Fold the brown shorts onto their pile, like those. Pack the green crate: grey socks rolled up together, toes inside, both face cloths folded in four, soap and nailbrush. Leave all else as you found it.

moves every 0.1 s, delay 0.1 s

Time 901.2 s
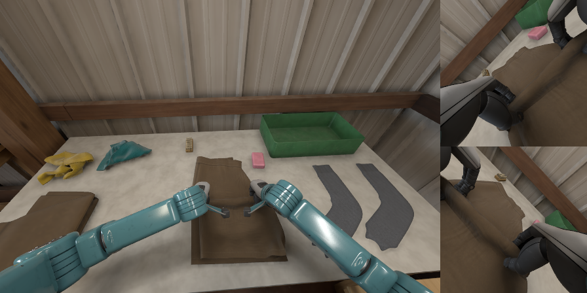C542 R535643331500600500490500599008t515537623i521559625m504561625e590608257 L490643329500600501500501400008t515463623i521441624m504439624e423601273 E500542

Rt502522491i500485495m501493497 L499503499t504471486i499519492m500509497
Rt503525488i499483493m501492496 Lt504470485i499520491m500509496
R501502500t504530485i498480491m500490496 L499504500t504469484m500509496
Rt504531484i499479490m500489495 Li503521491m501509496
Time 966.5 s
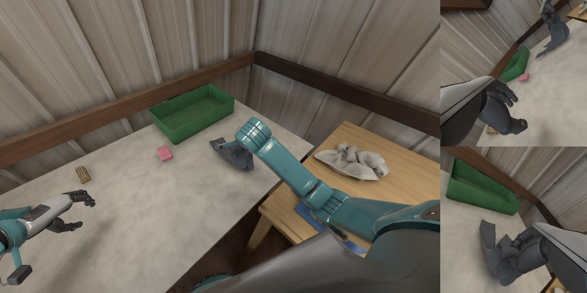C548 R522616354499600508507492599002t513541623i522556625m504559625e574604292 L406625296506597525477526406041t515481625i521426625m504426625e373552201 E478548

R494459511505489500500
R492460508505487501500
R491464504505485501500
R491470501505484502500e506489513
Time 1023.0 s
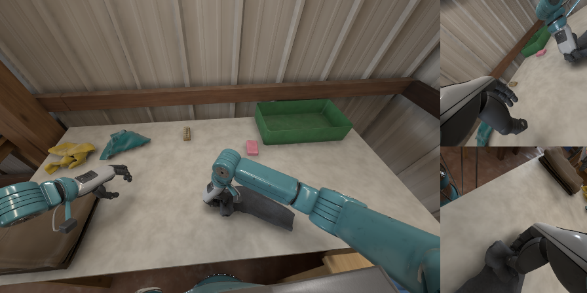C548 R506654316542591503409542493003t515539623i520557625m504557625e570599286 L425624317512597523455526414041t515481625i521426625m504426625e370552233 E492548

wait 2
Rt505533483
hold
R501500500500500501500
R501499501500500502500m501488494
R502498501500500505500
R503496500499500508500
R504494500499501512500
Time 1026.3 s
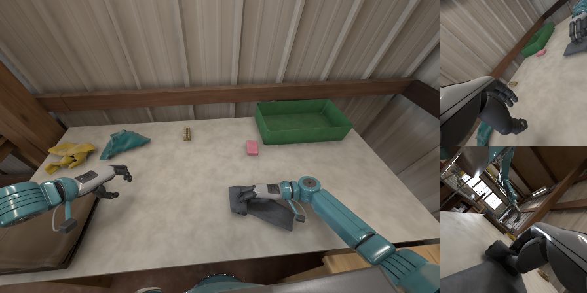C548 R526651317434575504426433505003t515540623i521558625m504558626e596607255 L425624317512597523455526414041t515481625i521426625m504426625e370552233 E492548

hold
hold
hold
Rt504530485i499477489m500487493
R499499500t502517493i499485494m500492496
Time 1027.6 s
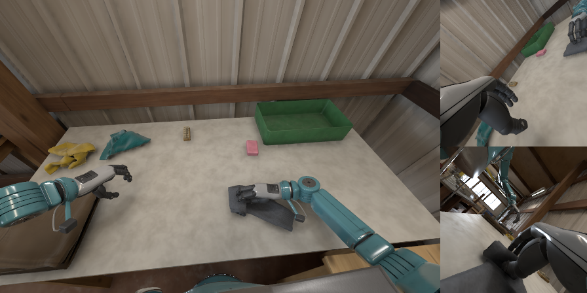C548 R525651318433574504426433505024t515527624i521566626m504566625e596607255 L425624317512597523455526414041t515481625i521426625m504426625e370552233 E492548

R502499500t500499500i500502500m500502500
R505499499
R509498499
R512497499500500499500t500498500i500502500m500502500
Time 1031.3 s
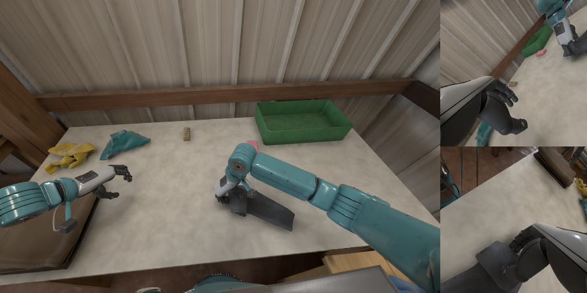C548 R517652319542591500409542500043t515518624i521576626m504576625e580597287 L425624317512597523455526414041t515481625i521426625m504426625e370552233 E492548

R501505500t500503500i500497500m500498500
Rt501510499i500493499m500497499
R501502500t502520496i499487497m500494498
R502501500t503531490i499480494m501489497
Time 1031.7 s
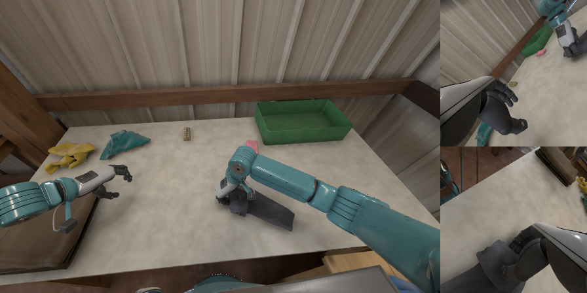C548 R517654319542591500409542500034t515523624i521571625m504573625e580597286 L425624317512597523455526414041t515481625i521426625m504426625e370552233 E492548

Rt503530488i499480494m501488497
R501501500t502520492m500490498
R501501500t501514495
Rt501512496i500488497m500495500
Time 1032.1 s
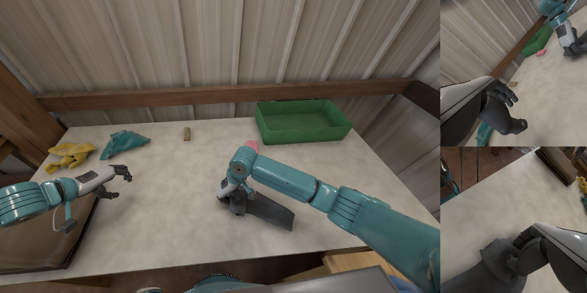C548 R517654319542591500409542500005t517542620i520561623m504563622e580597286 L425624317512597523455526414041t515481625i521426625m504426625e370552233 E492548

R501501500t501511496i500488497
R502501500t501510497m500495500
Rt501512496i500487496m500494499
Rt501514495i500487496m500494498
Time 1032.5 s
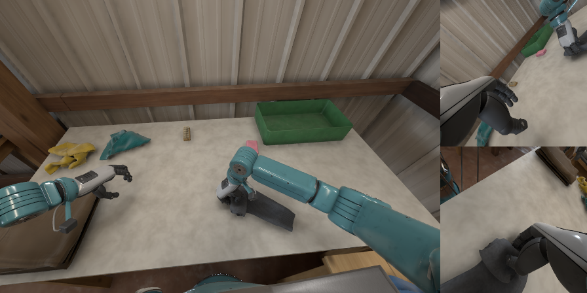C548 R518654319542591500409542500005t517541621i521560624m504561624e581597286 L425624317512597523455526414041t515481625i521426625m504426625e370552233 E492548

R501500500t501518492i499484494m500492497
Rt502523489i499480492m500491496
R502501500t501521491i499482493m501492497
Rt502524489i499480492m501491497
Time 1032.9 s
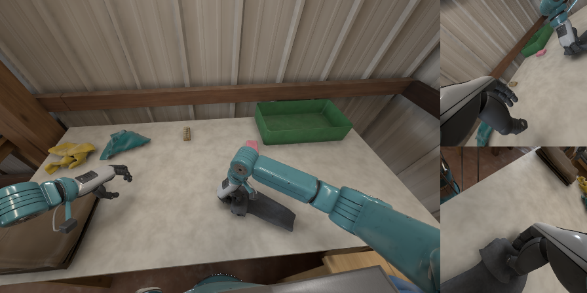C548 R518654319542591500409542500004t518541622i522560625m504559624e581597286 L425624317512597523455526414041t515481625i521426625m504426625e370552233 E492548

Rt502526487i498478490m501490496
R501500500t502527486i498477490m500489496
R502499500i498476489m500489495
R503499500t502528485
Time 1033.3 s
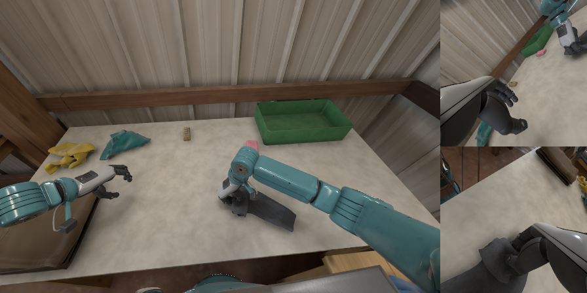C548 R519654319542591500409542500003t519541622i525559625m504559625e581597286 L425624317512597523455526414041t515481625i521426625m504426625e370552233 E492548

Rt501529485m501488495
Ri495477490
hold
Rt501530485i496476489m500488494
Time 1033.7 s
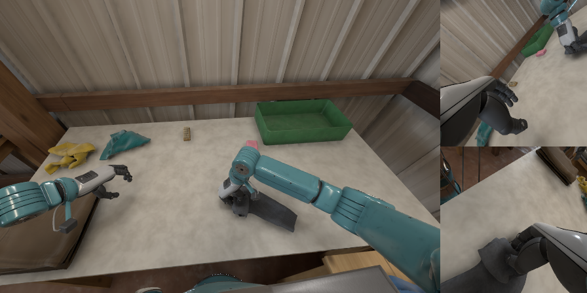C548 R519654319542591500409542500003t518540622i521559625m505557625e582597286 L425624317512597523455526414041t515481625i521426625m504426625e370552233 E492548

Rt502530484i499475488
R500500500
Rt502531484m501488494
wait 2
R501499500500500502500
R502498500500500504500
R503496500500500507500i498474488
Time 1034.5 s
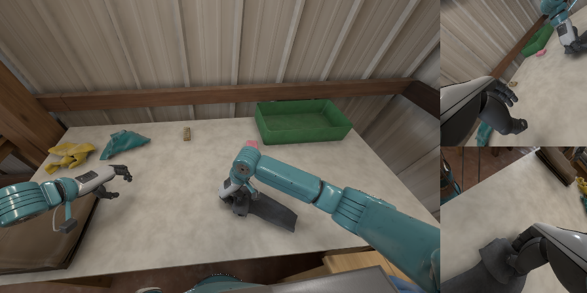C548 R520654319540592500408540500003t518541623i521559626m504558625e583597285 L425624317512597523455526414041t515481625i521426625m504426625e370552233 E492548

R504494501500501510500
R506493500500502513500
R506492500500502515500m500487494
R507492500500502516500
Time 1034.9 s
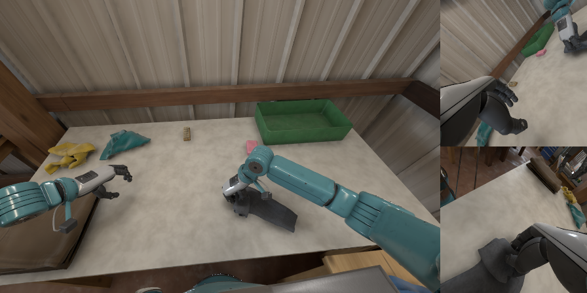C548 R521651319523597500403523502002t518541623i522559626m504558625e591597281 L425624317512597523455526414041t515481625i521426625m504426625e370552233 E492548

R507492501501502516500
R508493500501502516500t502531483
R508494499501502516500
R510495499501503516500
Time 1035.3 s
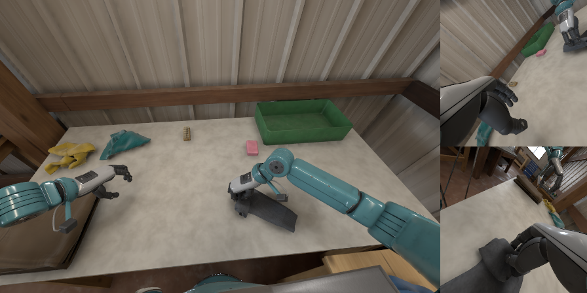C548 R523648319503600500400503505002t518541623i523559626m503558626e599596276 L425624317512597523455526414041t515481625i521426625m504426625e370552233 E492548

R510495499501504516500i497473487
R510495499501504516500m502486493
R510496499501504515500
R510497499502504515500
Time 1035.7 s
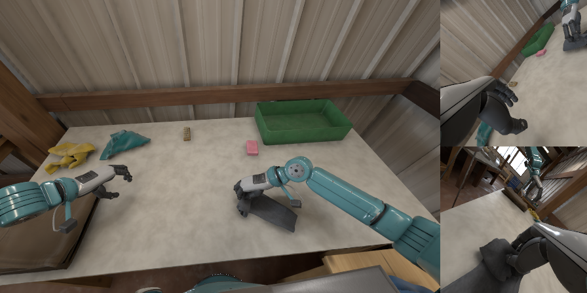C548 R527646318478598503403478510002t517542622i521560626m503558626e608595265 L425624317512597523455526414041t515481625i521426625m504426625e370552233 E492548

R511498498502504515500
R512500497502505515500
R513502497502506515500t503530484
R513503497503506515500
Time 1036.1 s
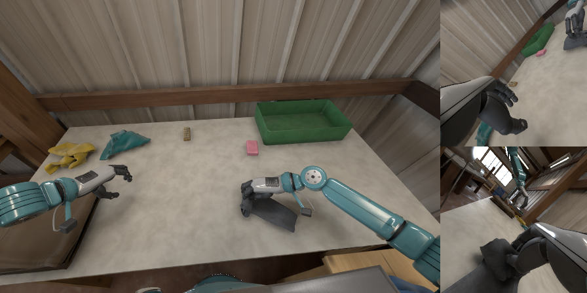C548 R531645318458590508411457516002t517542622i521560626m503558626e611597256 L425624317512597523455526414041t515481625i521426625m504426625e370552233 E492548

R514504497503506514500
R513506496503506512500t503530484
R512507496503506511500
R511508496502505508500
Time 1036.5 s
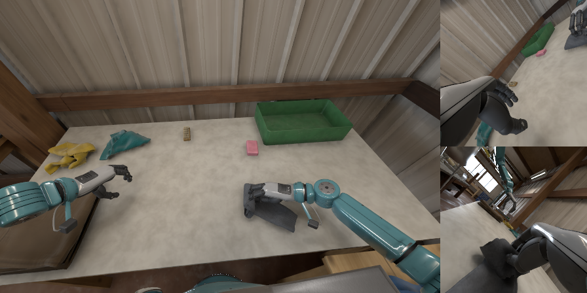C548 R536647317443581516422441521002t517543622i521560626m503558627e609601245 L425624317512597523455526414041t515481625i521426625m504426625e370552233 E492548

R511509496502505506500
R510509497502504505500
R508507497501504504500
R506505498501503503500
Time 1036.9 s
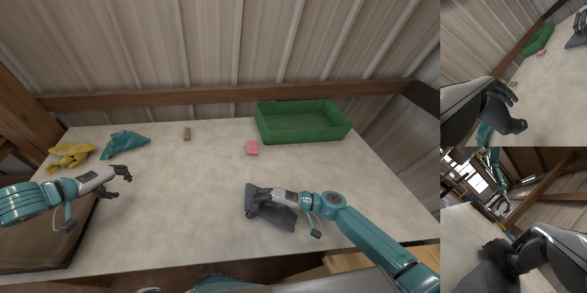C548 R540650316438576521428435524002t516543622i521560626m503559627e607603241 L425624317512597523455526414041t515481625i521426625m504426625e370552233 E492548

R503503499
R501502500
R500501500
hold
hold
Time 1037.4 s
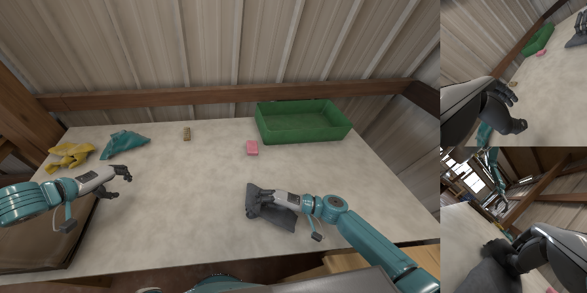C548 R541651315437575523430433525002t516543622i521560626m503559627e605604239 L425624317512597523455526414041t515481625i521426625m504426625e370552233 E492548

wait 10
R499499500
Rt502524488i499476489m502488493
R498498501t500508497i500488495m502495496
R498498501t499495501i500497498m501499498
R498498501t498488502i500503499m501504499
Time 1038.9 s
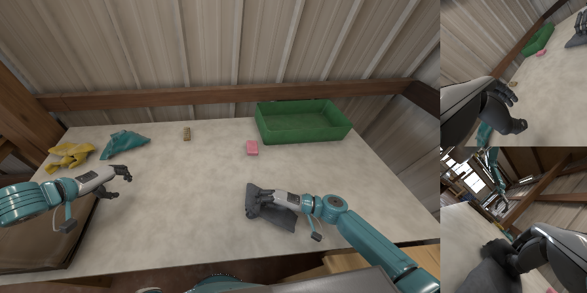C548 R540650315437575523430433525003t517541623i521560626m504559626e605604239 L425624317512597523455526414041t515481625i521426625m504426625e370552233 E492548

R498498500t498491502i500501500m500502500
R498498501t499488501i500507500m500507500
Rt500493500i500504500m500504500
R499499501t500497500
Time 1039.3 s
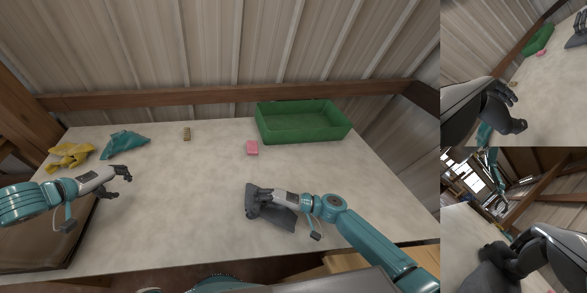C548 R539650316437575523430433525020t515529625i521564625m504564625e605604239 L425624317512597523455526414041t515481625i521426625m504426625e370552233 E492548

R500499500i500502500m500502500
R502499499t500499500i500502500m500502500
R505499498t500499500
R508498497
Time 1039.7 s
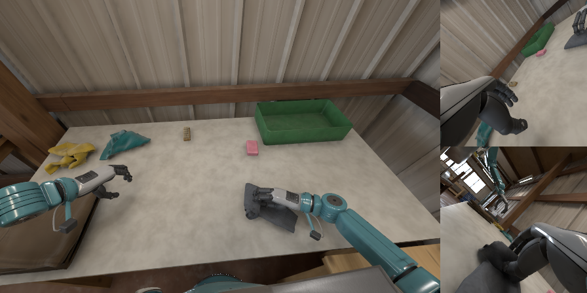C548 R540649315437575523430433525025t515527624i521567625m504567625e606603239 L425624317512597523455526414041t515481625i521426625m504426625e370552233 E492548

R511496496t500498500i500502500m500502500
R511492496498499495500t500494500i500506500m500506500
R508488497496498489500e527479505
R503486499495498485500e531472514
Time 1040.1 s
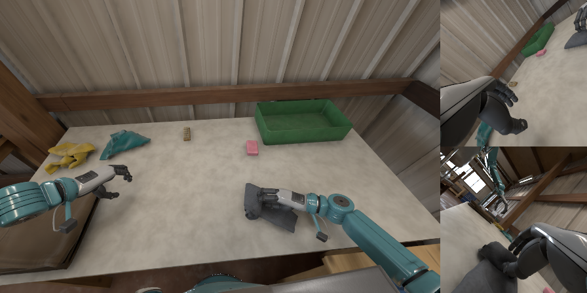C548 R544647314441578521426437526033t515523624i521571625m504571625e612598239 L425624317512597523455526414041t515481625i521426625m504426625e370552233 E492548

R498485500494498484500
R495486501494498483500
R494488502494498483500t500498500i500502500m500502500
R492491502495498483500t500496500i500504500m500504500
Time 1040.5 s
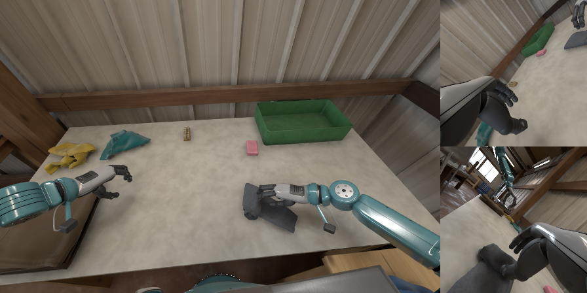C548 R544642314461591512413459527038t515521624i521573625m504573625e623586249 L425625317512597523455526414041t515481625i521426625m504426625e370552233 E492548

R490495502495498483500i500504500
R489498503495498483500
R488500504494498482500
R487501505495498482500
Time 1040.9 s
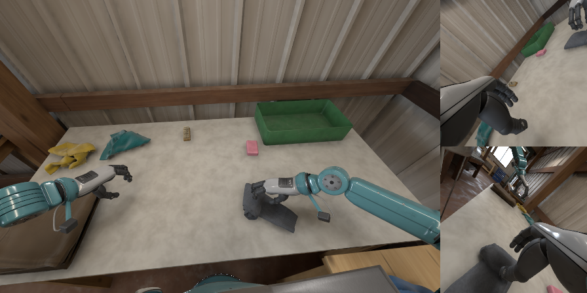C548 R541640314485599505405484526045t514517624i521577625m504577625e620585260 L425625317512597523455526414041t515481625i521426625m504426625e370552233 E492548

R487502505495499482500
R487502504495499482500
R487502504495498482500
R488501504496498484500
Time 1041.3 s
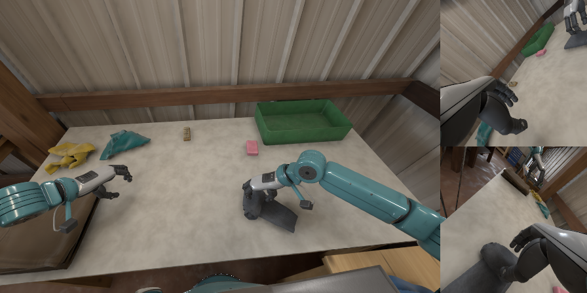C548 R536641316511599497404511524045t514517624i521577625m504577625e610590272 L425625317512597523455526414041t515481625i521426625m504426625e370552233 E492548

R489501503497499486500
R493501502498499490500
R496501501498499494500
hold
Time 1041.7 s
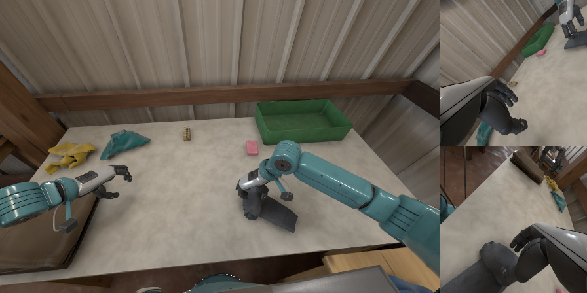C548 R533642317529596493407529522045t514517624i521577625m504577625e602592279 L425625317512597523455526414041t515481625i521426625m504426625e370552233 E492548

R499500500
hold
hold
R499501500500500499500t501497500i500502500m500502500
R498503500500500498500
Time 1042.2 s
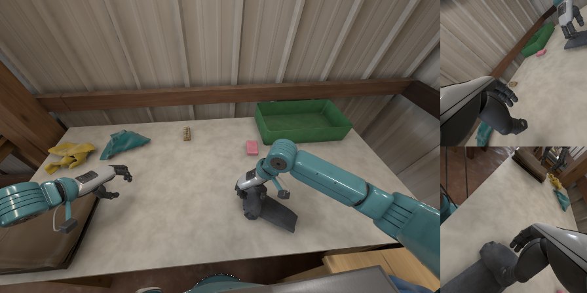C548 R533642317530595493407531521046t515516624i521578625m504578626e601592279 L425625317512597523455526414041t515481625i521426625m504426625e370552233 E492548

R496506500500500497500
R495509500499500495500
R494512500499500494500
R494513501499500493500
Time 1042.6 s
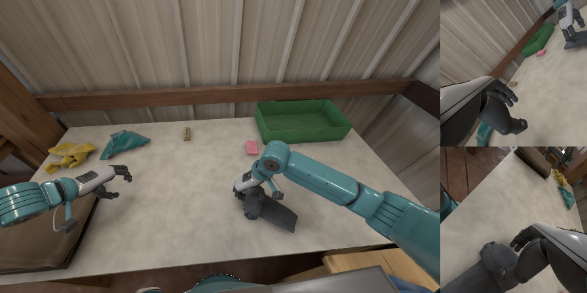C548 R531645317536593492410537521050t515514624i521579625m504579626e596594281 L425625317512597523455526414041t515481625i521426625m504426625e370552233 E492548

R496514500499500495500
R498514500499500497500
R501513499
R501511500
